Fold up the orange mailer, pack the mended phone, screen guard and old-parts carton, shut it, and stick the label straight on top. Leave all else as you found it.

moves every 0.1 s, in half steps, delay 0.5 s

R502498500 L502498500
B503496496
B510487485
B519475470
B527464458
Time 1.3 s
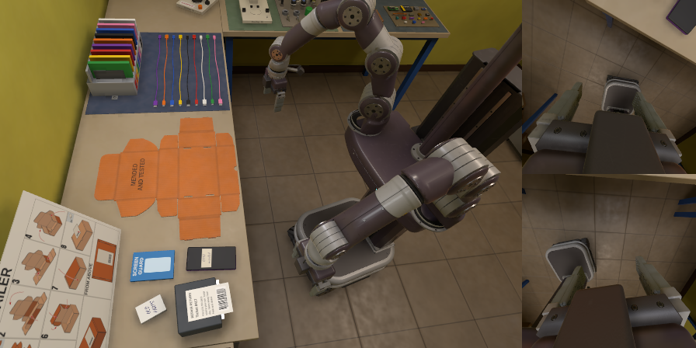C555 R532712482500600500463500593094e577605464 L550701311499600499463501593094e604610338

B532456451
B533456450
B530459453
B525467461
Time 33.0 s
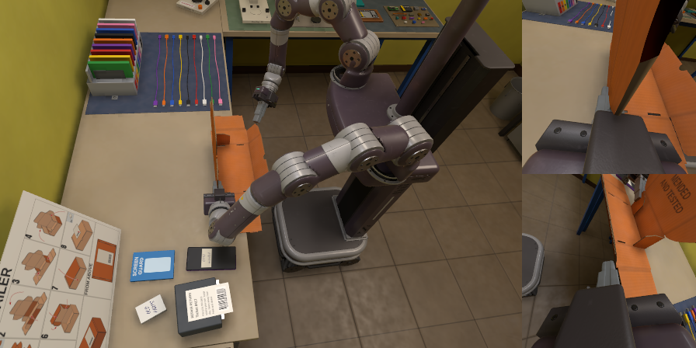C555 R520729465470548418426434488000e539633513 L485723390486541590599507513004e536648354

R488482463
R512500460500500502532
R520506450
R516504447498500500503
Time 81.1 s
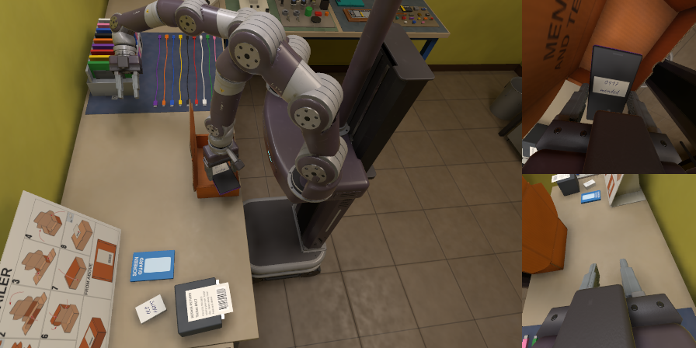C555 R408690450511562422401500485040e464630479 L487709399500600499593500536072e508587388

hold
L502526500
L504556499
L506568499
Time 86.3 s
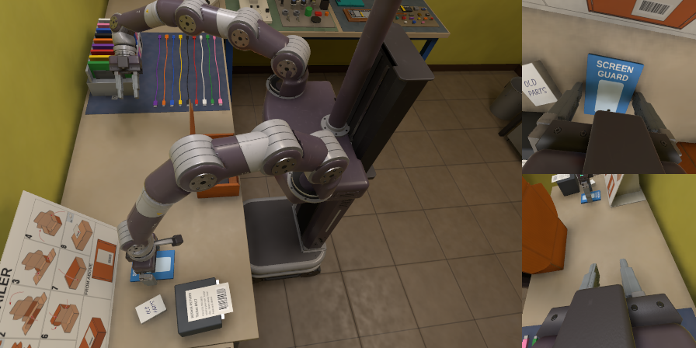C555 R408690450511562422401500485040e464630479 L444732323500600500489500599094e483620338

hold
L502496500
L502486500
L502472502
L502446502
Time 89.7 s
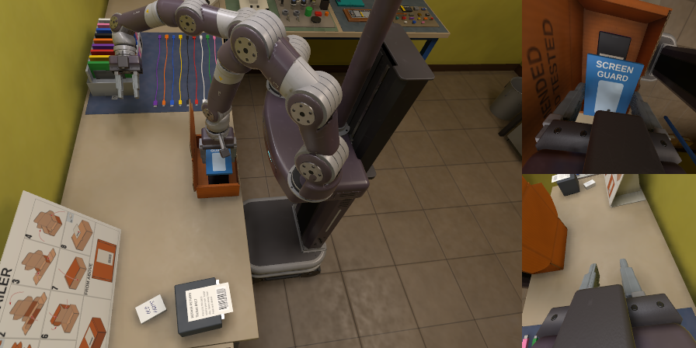C555 R408690450511562422401500485040e464630479 L484710411500600499599500513084e509590395

L502562498
L502558498
L504550497
L504542497
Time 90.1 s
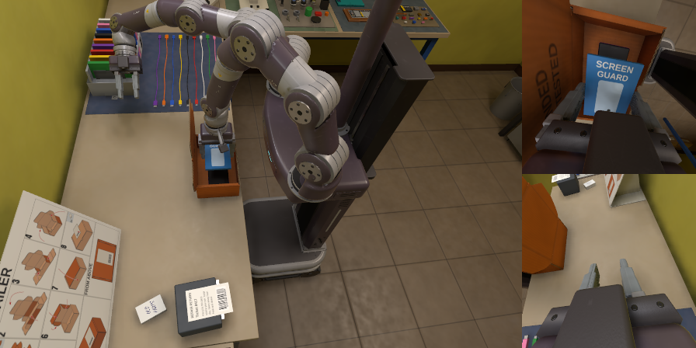C555 R408690450511562422401500485040e464630479 L484710412500600500599500513084e508591395

L502528500
L502518500
hold
L502500498500500500509
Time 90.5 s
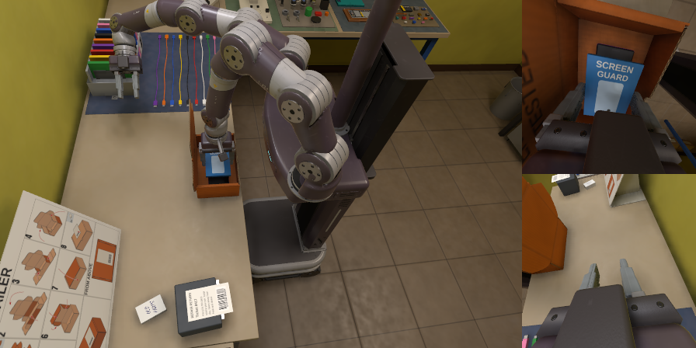C555 R408690450511562422401500485040e464630479 L484723412500600500599500513084e502601399

hold
hold
hold
L502496500
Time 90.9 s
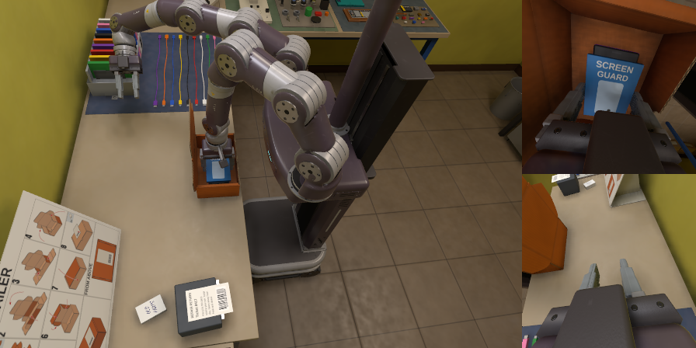C555 R408690450511562422401500485040e464630479 L484729412500600500599500513084e500605401

L502476500
L502452500
L502430500
L503422491500498500479
L507444458500482502500
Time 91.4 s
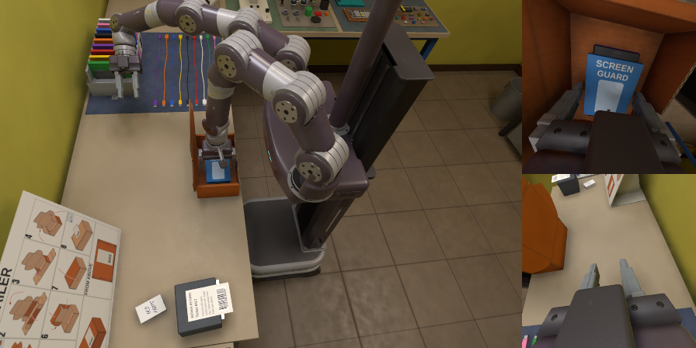C555 R408690450511562422401500485040e464630479 L484729412500600500599500513093e500605401

Re500506500 L514472423500466502500e502466451
L516486400500458502500
L517490394501456504500
L520490387501452504500
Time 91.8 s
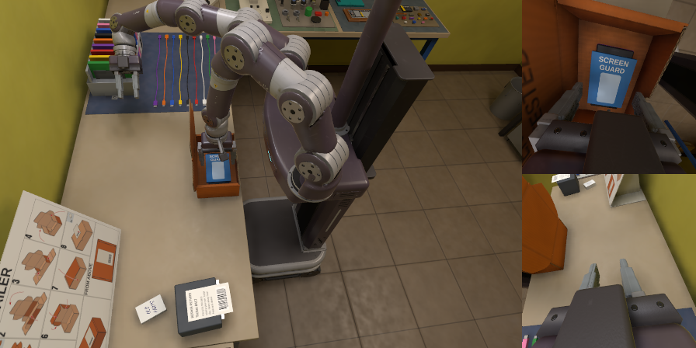C555 R408690450511562422401500485040e464630479 L484716411500600500599500514073e506594396

L519486383501450504500
L513486382501450504500
L505488380501448504500e516490414
L475490385503448504500
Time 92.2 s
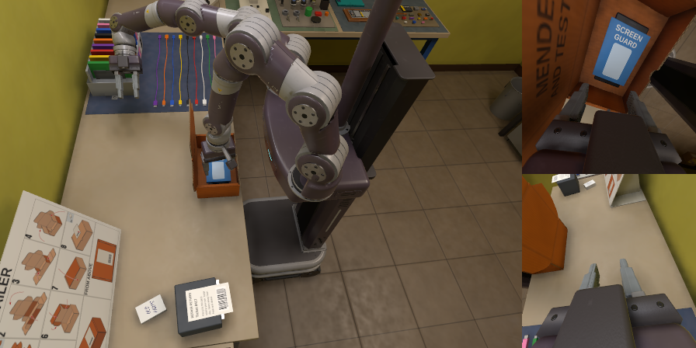C555 R408690450511562422401500485040e464631479 L486711392497600501591502540072e507588384

L446492393503448504500
L415496415501446504500
L396502434499446504500
L390502435499446504500
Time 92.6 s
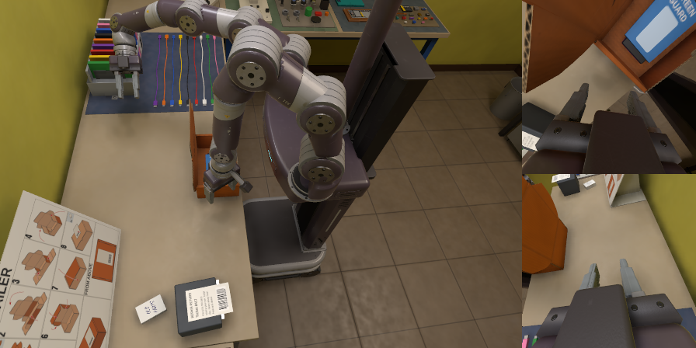C555 R408690450511562422401500485040e464631479 L489709368494600501570504571072e509584367

L399504429499446506500
L419506412499448506500
L442508396501448506500
L465512384501448506500
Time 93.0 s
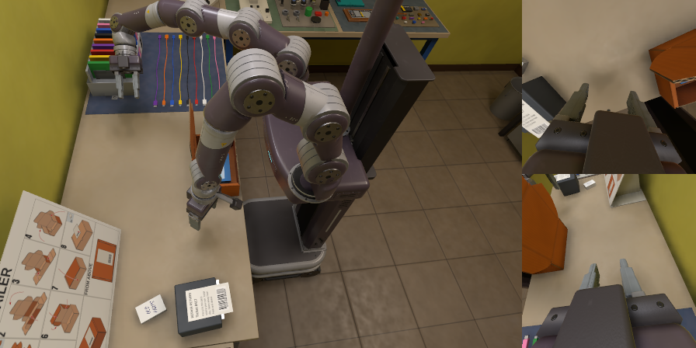C555 R408690450511562422401500485040e464631479 L472708350491600500537503593072e504587355

L481512382501450506500
L489512384501452506500
L492512388499454504500
L495512393499456504500
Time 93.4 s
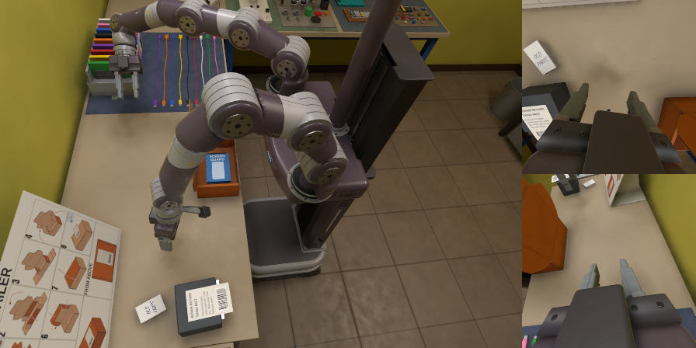C555 R408690450511562422401500485040e464631479 L454709332489599497500503600072e497594346

L494510404499460504500
L499506441498474502500
L500502478498490502500
hold
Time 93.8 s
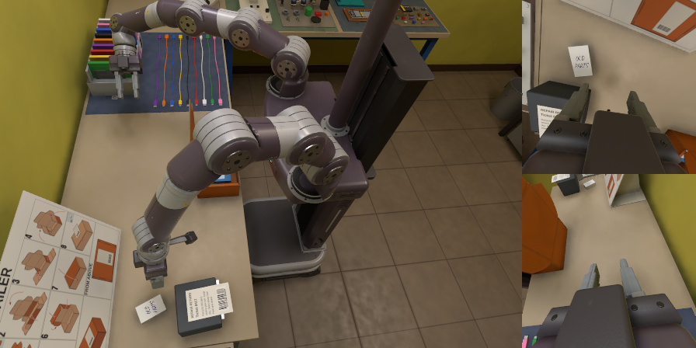C555 R408690449511562422401500485040e464631479 L451712307487599495465501594072e497601332

hold
hold
hold
L495536497
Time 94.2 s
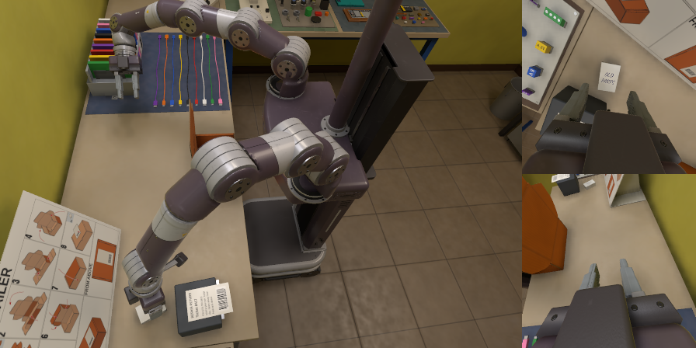C555 R408690449511562422401500485040e464631479 L450713294487599492447500585072e497606326

L489570492
L489578492
L491564493
L495546497
L498528498
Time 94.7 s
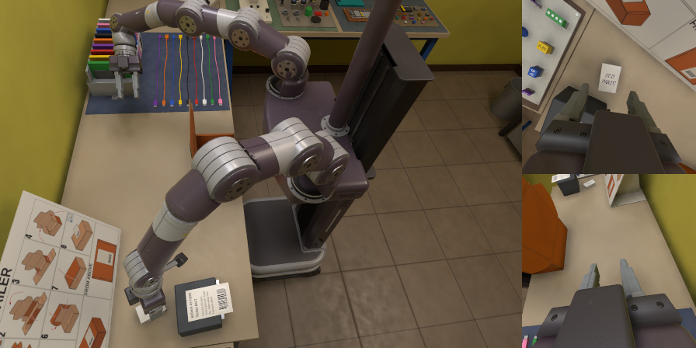C555 R408690449511562422401500485040e464631479 L450714294486599491447500585072e496608325

L500512500
hold
hold
L502498500500500500471
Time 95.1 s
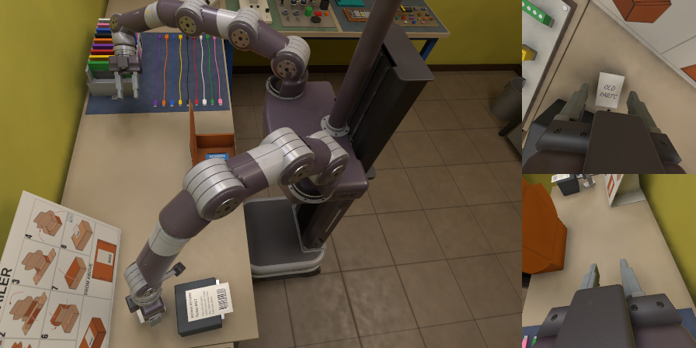C555 R408690449511562422401500485040e464631479 L447729292487599492447500585072e492620322

hold
hold
hold
L502496502
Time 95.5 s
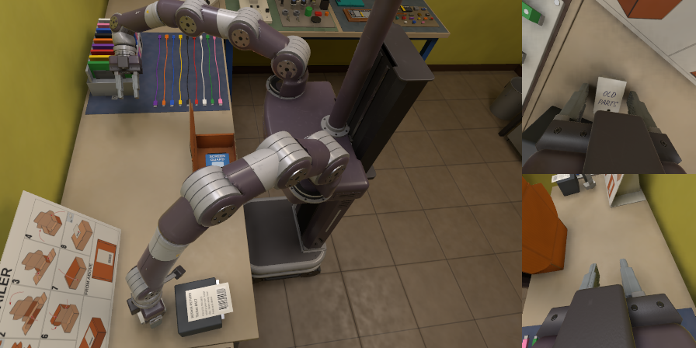C555 R408690449511562422401500485040e464631479 L447732292487599492447500585072e491622322

L502486502
L502472500
L502446500
L500428500
L502448500
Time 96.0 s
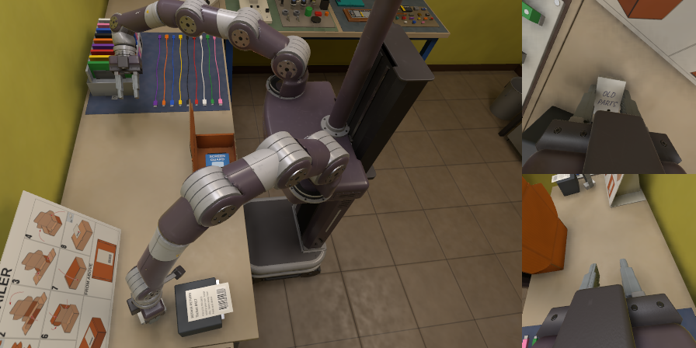C555 R408690449511562422401500485040e464631479 L447732292487599492447500585045e491622322

L502480500
hold
hold
L506460511500518500500
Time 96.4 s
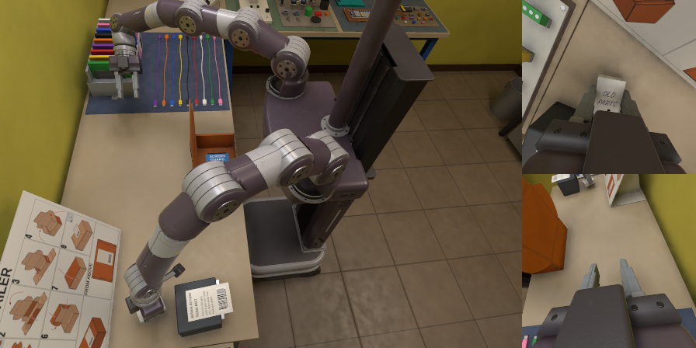C555 R408690449511562422401500485040e464631479 L447724292486599491447500585045e494614324

L512428524500536500500
L529436554500542500500
L544462582500544500500
L550482597502548500500
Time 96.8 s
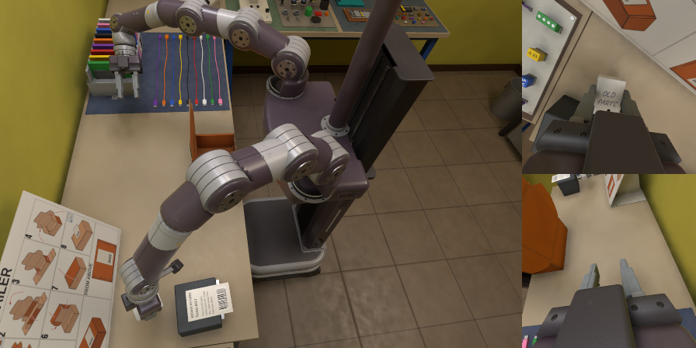C555 R408690449511562422401500485040e464631479 L447720292487599492447500585045e494612324

L554494605502550500500
L559498610502550500500
L561498612502552500500
L561498614502552500500
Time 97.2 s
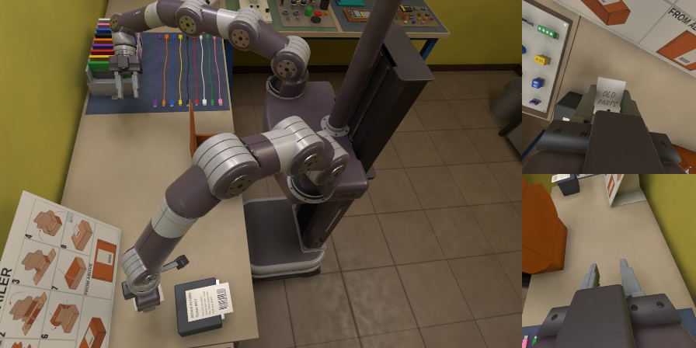C555 R408690449511562422401500485040e464631479 L451709300485599495470501595045e500599330

L561498614500552498500
L563498613500554498500
L563498615502554500500
L561498616504554499500
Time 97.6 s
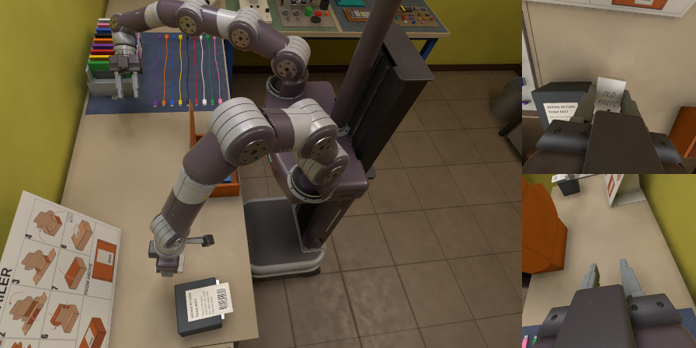C555 R408690449511562422401500485040e464631479 L462708323484599501506500600045e505591341

L560498616502554500500
L550500618502554500500
L538500619502552498500
L519500616502552498500
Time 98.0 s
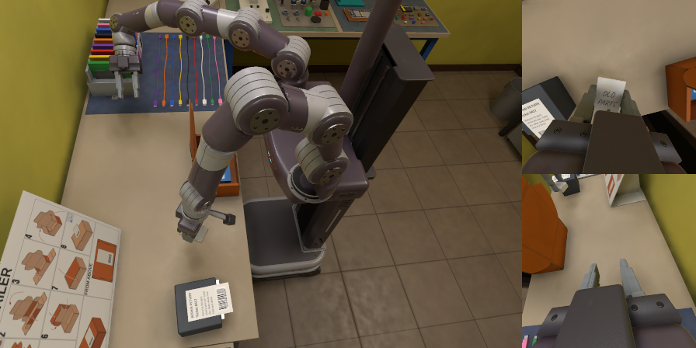C555 R408690450511562422401500485040e464631479 L475708347486599505543501590045e512587354

L505502617504550499500
L494502612504548499500
Re500504500 L490500609504546499500e476510563
L487500606504544499500
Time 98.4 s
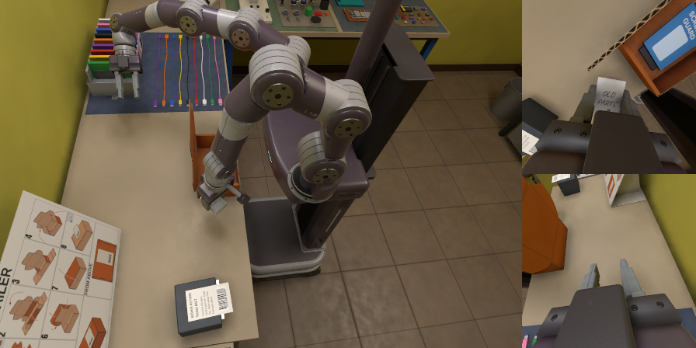C555 R408690450511562422401500485040e464631479 L486708372489599510574501567045e517586367

L485500596502540502500
L491500558502526502500
L497498521
hold
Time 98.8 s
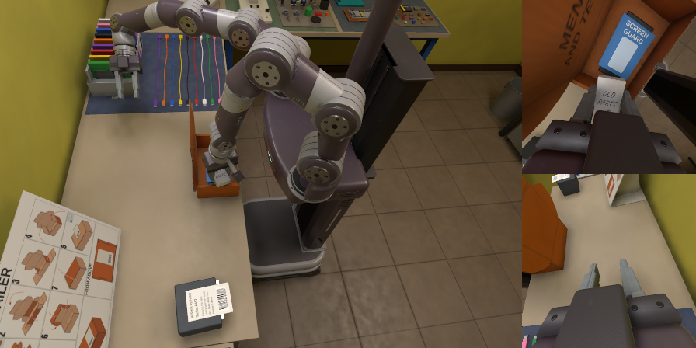C555 R408690450511562422401500485040e464631479 L486709397495599513593500536045e513588381

hold
L502530500
L502560500
L502570498
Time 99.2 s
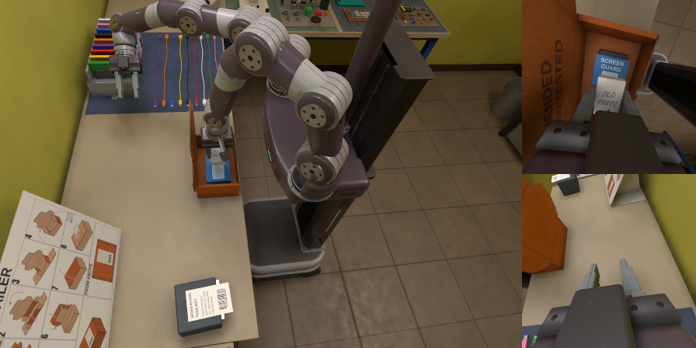C555 R408690450511562422401500485040e464631479 L484709413498599515599500513045e511590389

L504562497
L504546497
L502526498
L502510498
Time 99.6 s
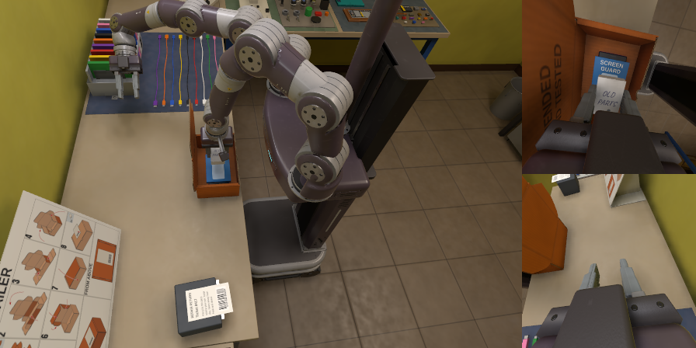C555 R408690450511562422401500485040e464631479 L484714413498599515599500513045e509595390

L502502498500500500509
L502498500
hold
hold
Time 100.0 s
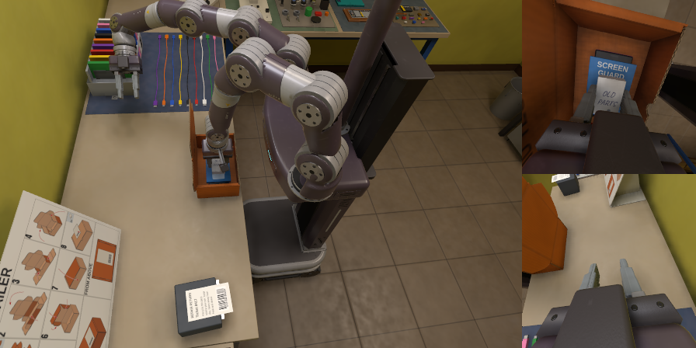C555 R408690450511562422401500485040e464631479 L484726413498599515599500513045e507605391

L502496498
L502478498
L503458495
L503438493
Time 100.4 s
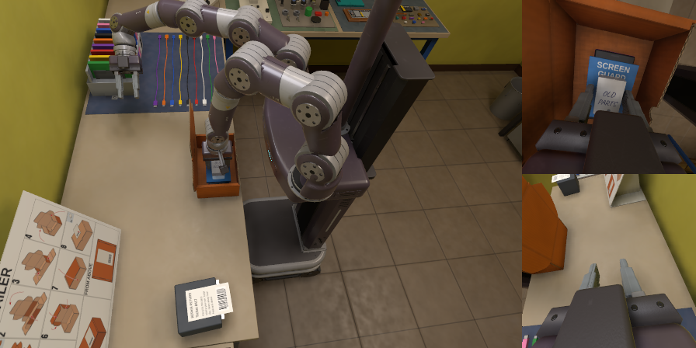C555 R408690450511562422401500485040e464631479 L484727413498599515599500513054e506605391

L503428493
L510432496
L516446499
L512470500
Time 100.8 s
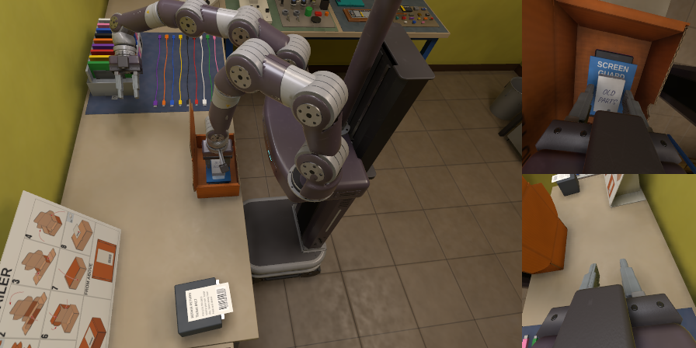C555 R408690450511562422401500485040e464631479 L484722413498599516599500513054e508601391

L506490499
hold
hold
B497500500
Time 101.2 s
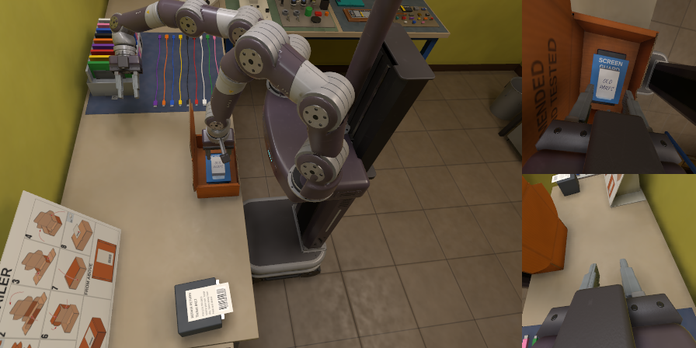C555 R408690450511562422401500485040e464631479 L485708412497599516599500513054e513589388

B487498500
B473496499
B459494498
B449493498
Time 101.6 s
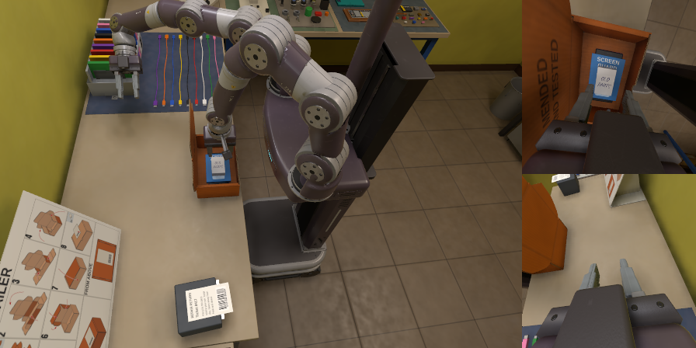C555 R408690450511562422401500485040e464631479 L486707412498599515599500513054e513588387

B443492498
L500498498 B440491498
B441492498
B446492498
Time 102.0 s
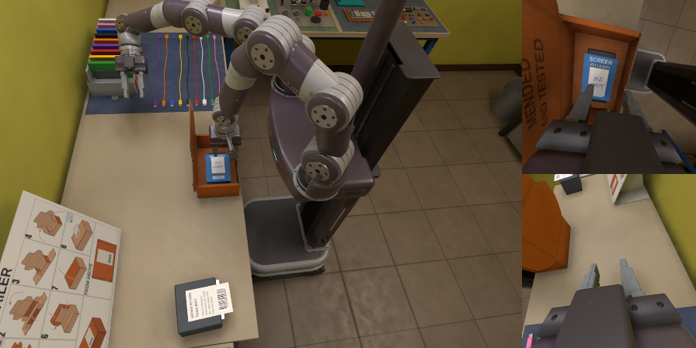C555 R417690453511562422401500485040e474630482 L495707415498599515599500513054e524588391

B454493498
B466495498
B479498499
hold
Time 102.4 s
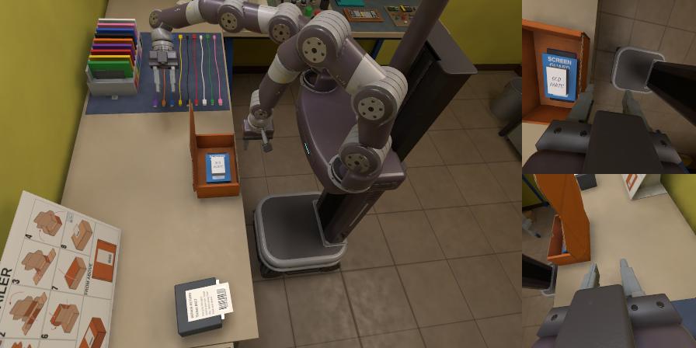C555 R443690461511562422401500486040e499631490 L521707423498599515599500512054e548588398

hold
hold
hold
hold
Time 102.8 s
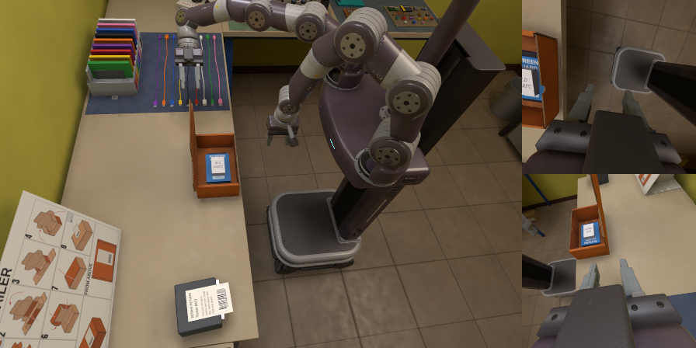C555 R459689466510562422401499487040e514631494 L536707428498599515599501512054e563588402

hold
hold
hold
hold
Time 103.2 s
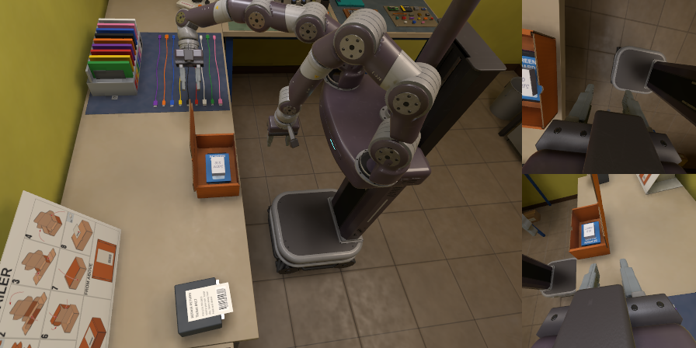C555 R457690466511562422401500487040e514631494 L535707427498599515599500512054e563588402

hold
R504496465500496498500 L483492472494496511486
R506498436499492496500 L464484443489490520500
R504498449 L456482432494486525500
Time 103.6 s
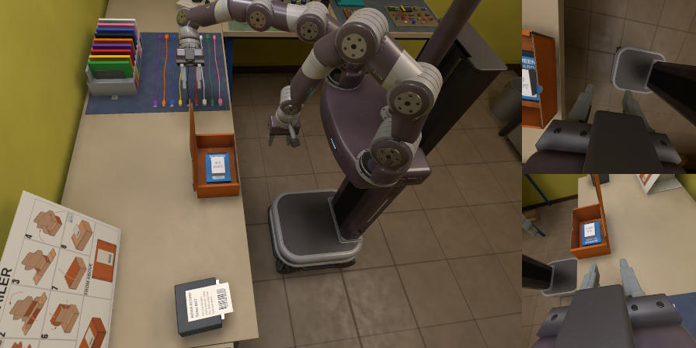C555 R458690466510562422401500487040e514631494 L536707427498599515599500512054e563588402

L454484432500484526500
R504496497 L455484434505484530500e498488464
L454482432508484535500e497492460
L456482428516482534500e492496453
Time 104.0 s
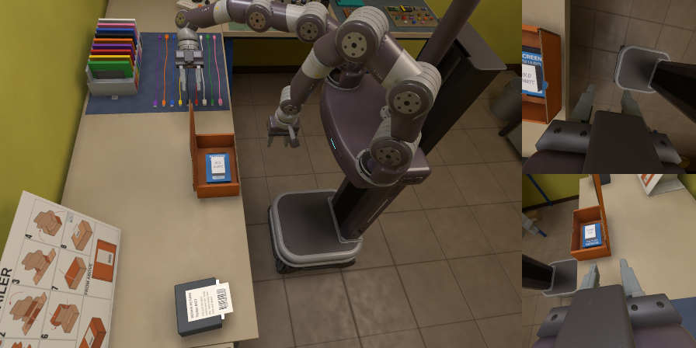C555 R458690460514562422401501484040e513631491 L532705422491599511599508515040e563586401

L454482427521476529500
R502498498 L454482432530472523500
L453482435540470522500
L455482434548470519500
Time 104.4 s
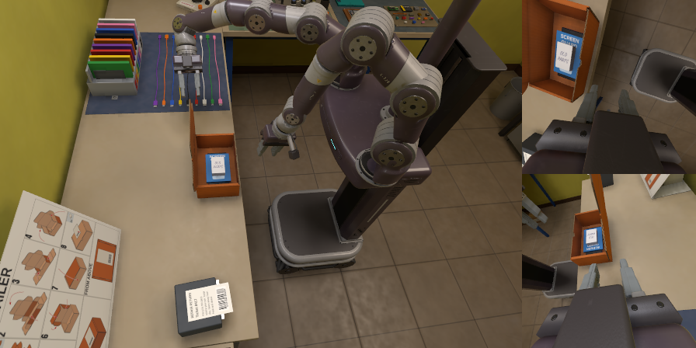C555 R459690457514561422401501483040e513630489 L522702408468594512592528527040e563583393

L455480434551472514500
L455480434557478511500
L453482435558484511500
L451482437558496509500
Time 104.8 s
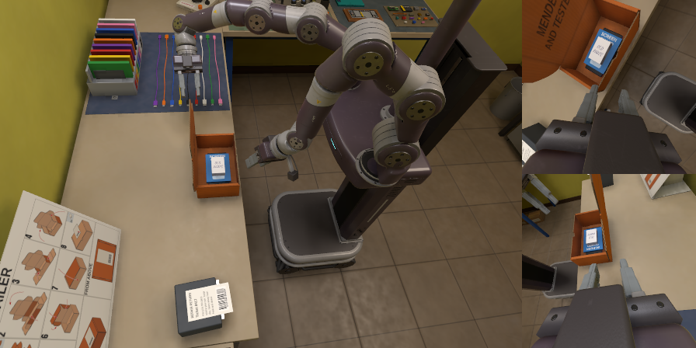C555 R458690457514561422401501483040e513631489 L511698394449582524579535550040e559584380

L450482441554508509500
L444484444546526507500
L439484451533542505500
L437488462514558502500
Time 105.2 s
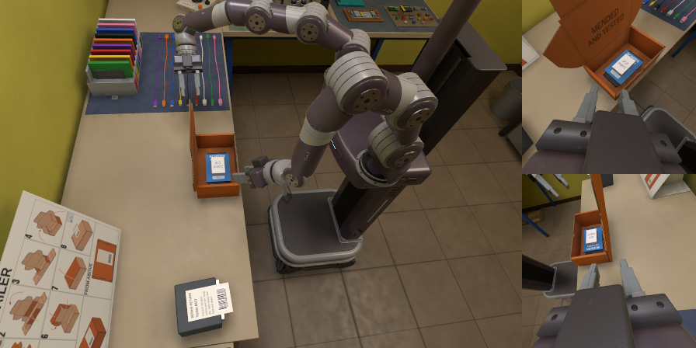C555 R458690457514561422401501483040e513631489 L501695380437564544566515573040e552591359

L432492471494568501500
L430494479471570499500
L431494487457566497500
L455496495465542498500
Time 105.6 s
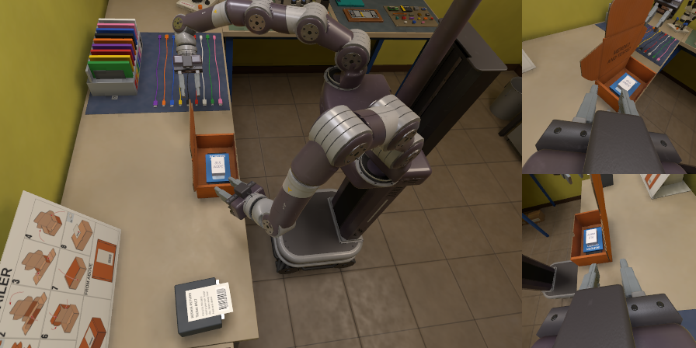C555 R458690457514562422401501483040e513630489 L489691367446542573579495562040e545605341

L482498501484514501500
hold
hold
L502498502500500502500
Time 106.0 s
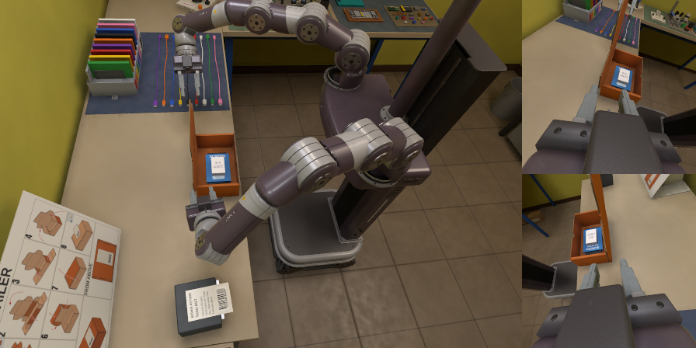C555 R458690457514562422401501483040e513630489 L474690361488556582599497516040e533623342

hold
hold
R502498502
hold
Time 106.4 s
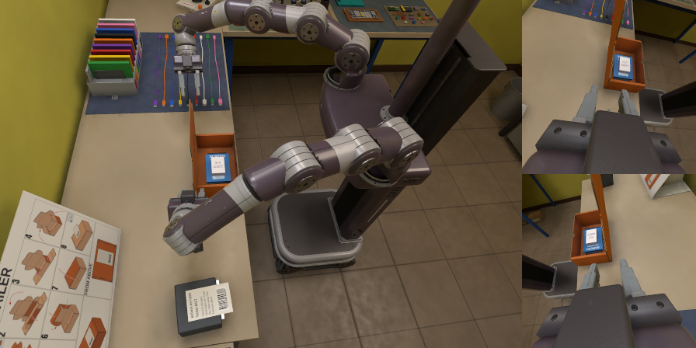C555 R459690457514561422401501483040e513630490 L472690361493562578600498510040e532626344

hold
R507514481 L501514520500498500500
R510530462500498500500 L499528541500496500500
R511538454 L498536549
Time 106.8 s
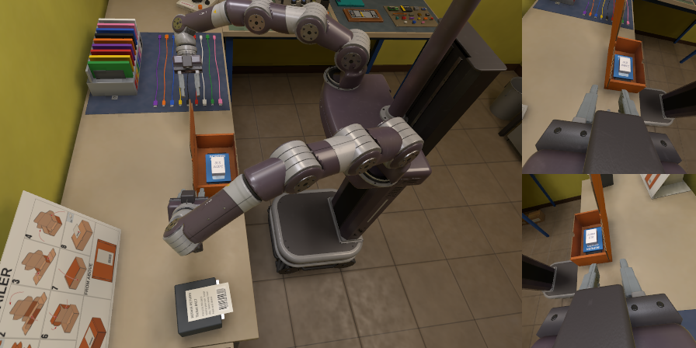C555 R458690457514561422401501483040e513630490 L471690362493562579600499509040e531626344

R509534456 L498534547
R509524466 L500526536
R507514481 L501514520
R507506491 L504504510
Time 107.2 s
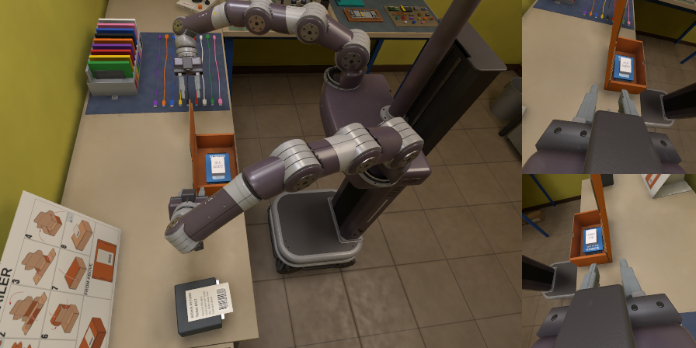C555 R459693453515561422402502482040e513631487 L471693366492561579599498511040e531626346

R504500497500500502460 L503500504500500500460
hold
hold
hold
